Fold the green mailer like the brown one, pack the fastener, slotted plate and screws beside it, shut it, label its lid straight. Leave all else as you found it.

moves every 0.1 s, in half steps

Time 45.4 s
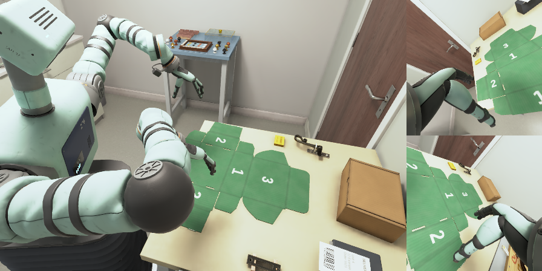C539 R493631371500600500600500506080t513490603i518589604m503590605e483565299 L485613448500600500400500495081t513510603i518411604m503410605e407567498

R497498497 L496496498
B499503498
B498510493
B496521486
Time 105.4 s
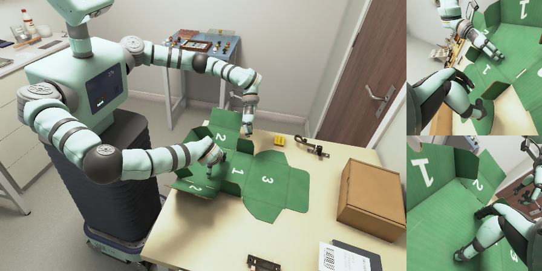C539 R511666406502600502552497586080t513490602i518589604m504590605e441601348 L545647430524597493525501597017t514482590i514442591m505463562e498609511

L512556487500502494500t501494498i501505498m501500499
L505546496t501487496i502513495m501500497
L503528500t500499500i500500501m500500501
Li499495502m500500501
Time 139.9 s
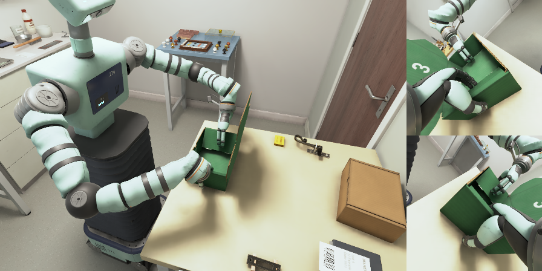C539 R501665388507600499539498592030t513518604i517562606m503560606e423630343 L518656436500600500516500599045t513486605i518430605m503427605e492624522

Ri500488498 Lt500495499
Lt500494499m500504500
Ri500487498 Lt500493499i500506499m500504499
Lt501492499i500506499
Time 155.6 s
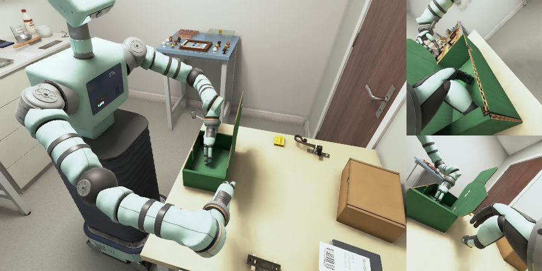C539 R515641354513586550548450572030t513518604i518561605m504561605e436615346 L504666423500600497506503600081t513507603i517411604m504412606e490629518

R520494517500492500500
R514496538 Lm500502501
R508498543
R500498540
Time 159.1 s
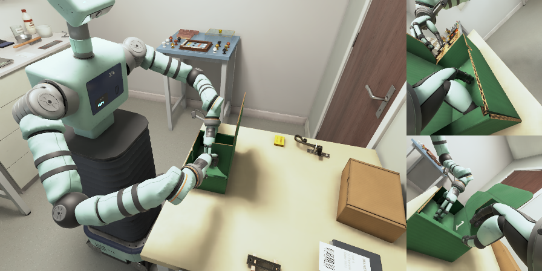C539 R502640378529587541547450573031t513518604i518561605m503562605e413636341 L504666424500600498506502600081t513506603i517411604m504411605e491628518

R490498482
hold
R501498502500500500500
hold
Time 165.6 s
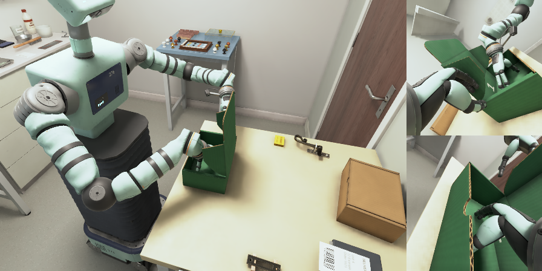C539 R504666412503600502571497570080t513489603i518589604m503590605e428635352 L522639437506587451494550587029t513482604i518440605m503442604e482631538

Rt501503501 L499500449501486489500i500499500
L507500455501488489500m501495501
L513500463502488490500i500501500
L515500471501490492500m500494501
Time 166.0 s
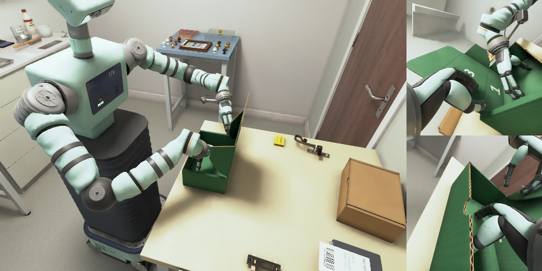C539 R503666412503600502571497570080t513489603i518589604m504590605e428635352 L523639428518586453490549586030t513482604i518439605m504441604e484632532

Rt500503501 L514500480500492494500m500495501
Rm501497503 L512498487502494496500m500496501
L509498492
Lm499497501
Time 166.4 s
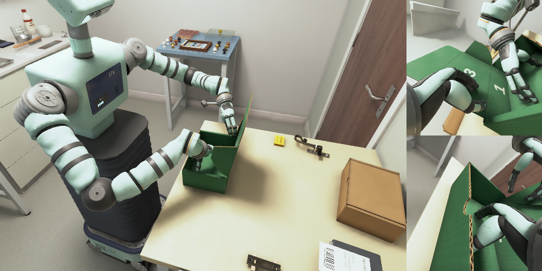C539 R503666412503600502571497570080t513490603i518589604m503590606e428635352 L526639425523586454488549586031t513482604i518439605m504439605e485633529

hold
hold
Rm502496501 L503500500m499498501
hold
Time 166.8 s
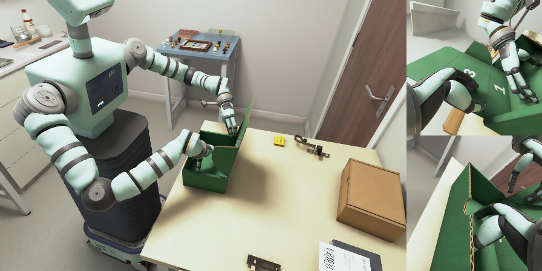C539 R503666412503600502571496570080t513490603i518589604m503590606e428635352 L526639425523586454488549586031t513482604i518439605m503439605e485633529

hold
L493500511498504504500
L479498525499510508500
L477498541499514511500
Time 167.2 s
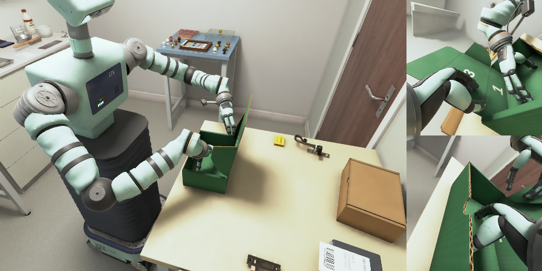C539 R503666412503600502571497570080t513489603i518589604m504590605e428635352 L523639427519586453490549586031t513482604i518439605m503437606e485632531

L479498552499518514500m500501500
Rm501495502 L485498560497518515500
L495496565499516514500
L499498548499512508500m500501499
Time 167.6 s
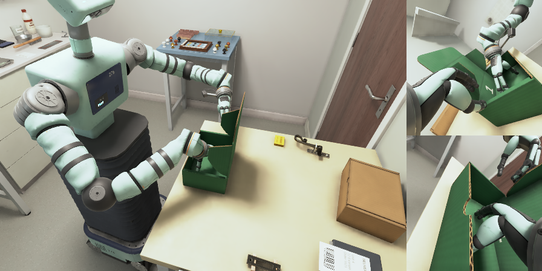C539 R504666412503600502571497570080t513489603i518589604m504590605e428635352 L520639439504587450495550587031t513482604i518439605m503438606e482629541

hold
L500498503
L500498500
hold
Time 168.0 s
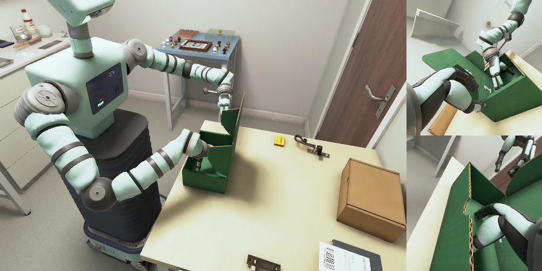C539 R503666412503600502571497570080t513489603i518589604m503590605e428635352 L519639442502587450497550586031t513482604i518439605m503439605e481629542

hold
L500500500
L500502503
hold
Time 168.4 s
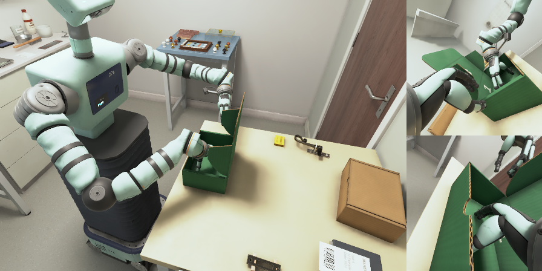C539 R503666412503600502571497570080t513489603i518589604m503590605e428635352 L519639442502587450497550586031t513482604i518439605m503439605e481629543

hold
Rt500501500m500499500
Rt500501500m500497500
Rt500501500i498500500m500480499
Ri496500500m501456485
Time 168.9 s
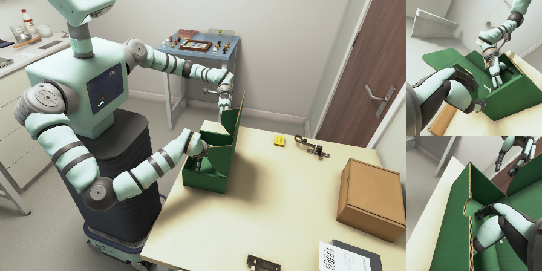C539 R504666412502600501571498570080t512488602i517589604m503589603e429635352 L520640442502587450497550586031t513482604i518439605m503439605e481629543

Ri496500500m502449469
Ri498499500m502459465
Ri498499500m501486473 L497498497501500502500
hold
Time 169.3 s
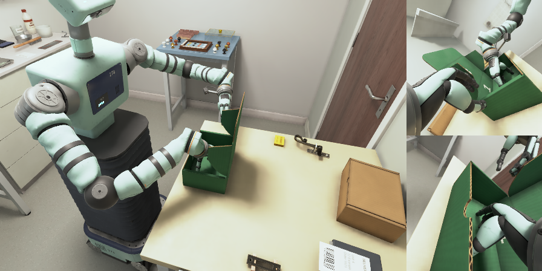C539 R503667412500600500571500571064t512488602i514592603m505537566e430634353 L519640443501587450496550587031t513482604i518439605m503439605e481629543

Ri498497501m500499494 L500498497
Rt502503501i498496501
hold
Ri498495501
R496508495t502510503i499489503 L504498499500498500500t500503500i500497500m500498500
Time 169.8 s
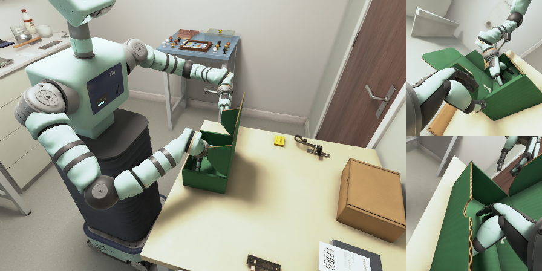C539 R503667412500600500571500571064t512488602i513592603m505537563e430634353 L520640442501587450496550587031t513482604i518439605m503439605e481629543

R492464496t501512500i499484497 L534496497510482505500t500508500i500492500m500492500
R487412498t501516494i499479490 L569492494519462510500t500513500i500487500m500487500e531460484
R481384490t500514488i500486487 L583488496524452513500t500511500e539452472
R474386475499498498500t500511488i501491491 L584488497526450512500
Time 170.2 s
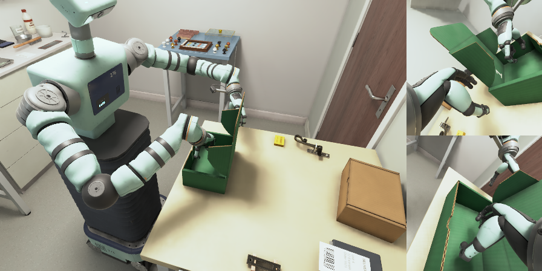C539 R501649410500600500571500570034t513506596i513569593m505537563e432626348 L535639442505593464468536588055t513494604i518427605m503427605e486622539

R462420440496496495500t501510492i501497497 L586488496526450512500
R456462404495492494500t500504496i500497499e440482441 L587488495524448513500
R452488384494490492500t500502499i500497500e420498442 L589488493526448512500
R453496380494490492500t500504499i500497499e414496445 L591490493526450512500
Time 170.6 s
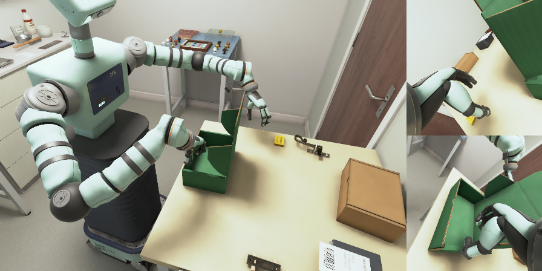C539 R492641390506600496567499574025t513513590i513565591m505537563e420620336 L555637442505599485435515574057t513496604i518426605m503426605e495612527

R458496379494492492500t501512498i502489497m500500498e416492453 L591490493526450512500
R466494379492492494500t500502500i500499500m500499500e424490462 L586492496526452512500
R485490377492490494500t501504499i501494499m500500499e445488476 L554492499518468506500
R503488377491490492500t500495501i499505502m500500501 L517496501
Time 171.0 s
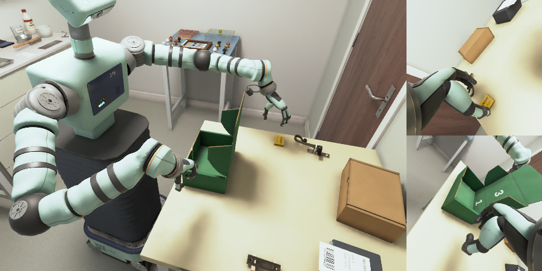C539 R487641366512599492562499578017t514518590i514560590m505537562e404618327 L569637441499600499417500555057t513496604i518426605m503426605e500603508

R517484381491492492500 L501496504502496499500
R521482383491492492500
R523482381492492491500
R522484384492492491500
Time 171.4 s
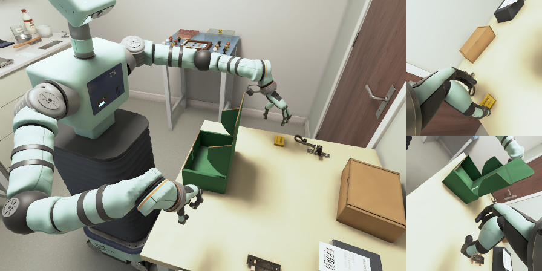C539 R493637336520597488556499583022t514515590i513564592m505537562e403615326 L570636442500600500416500554057t513496604i518426605m503426605e500602507

R513488426493494495500
R502494475496498498500
hold
R498496504
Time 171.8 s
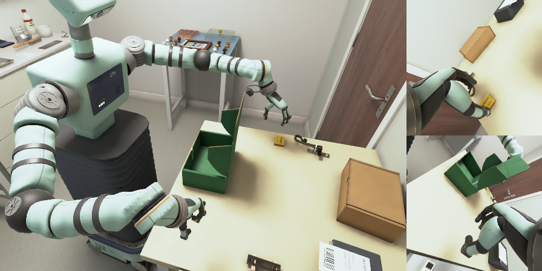C539 R494637330521597486555500584023t514515590i513564592m505537562e405613326 L570636441500600500416500554057t513496604i518426605m503426605e500602508

hold
hold
hold
L494496502
hold
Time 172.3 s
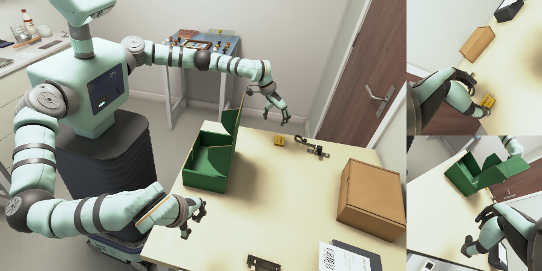C539 R494637330521597486555500584023t514515590i513564592m505537562e405613326 L569636441500600500416500554057t513496604i518426605m503426605e500602508

hold
hold
hold
B504494506
B512483518
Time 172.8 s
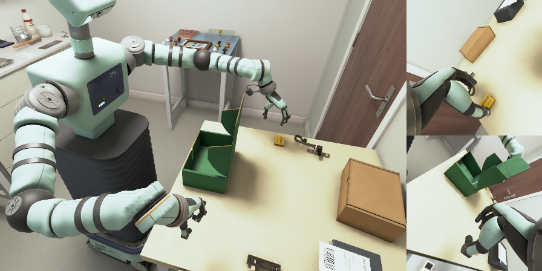C539 R495636330521597486554500584023t514515590i513564592m505537562e406613325 L569636442500600500416500554057t513496604i518426605m503426605e500602508

B521471530
B528462539
B533457545
B534456547
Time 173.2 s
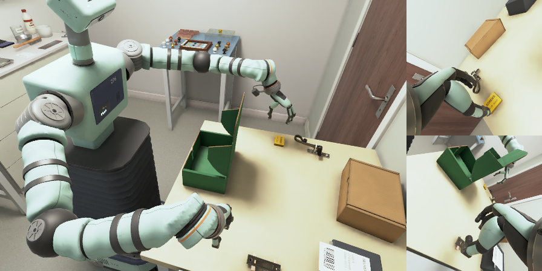C539 R514637324523597489545500590023t514515590i513564592m505537562e427613310 L576636443500600500410499544057t513496604i518426605m503426605e499602501

B531458544
B526465536
B518476526
L493494511 B509488513
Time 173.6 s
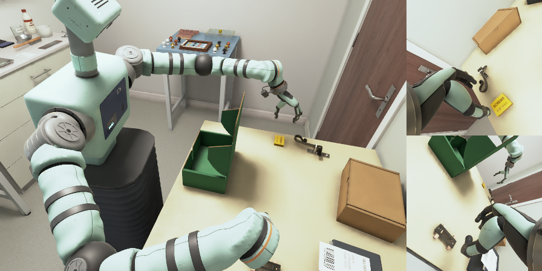C539 R535637320524597491534500594023t514515590i513564592m505537562e448613297 L582637446499600500406499533057t513496604i518426605m503426605e499602496

hold
hold
hold
hold
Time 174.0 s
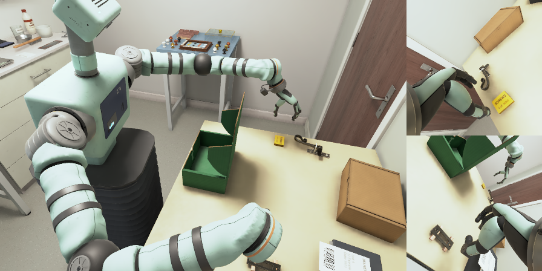C539 R534636321524597491534501594023t514515590i513564592m505537562e449613296 L582636448500600500406500533057t513496604i518426605m503426605e499602496

hold
hold
hold
hold
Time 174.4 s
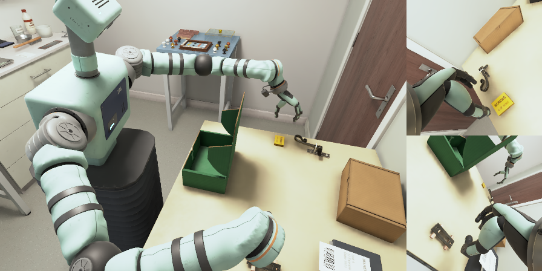C539 R535637320524597491534500594023t514515590i513564592m505537562e449613296 L583636447499600500406499533057t513496604i518426605m503426605e499602495

hold
R492534506
R491572511
R495572507
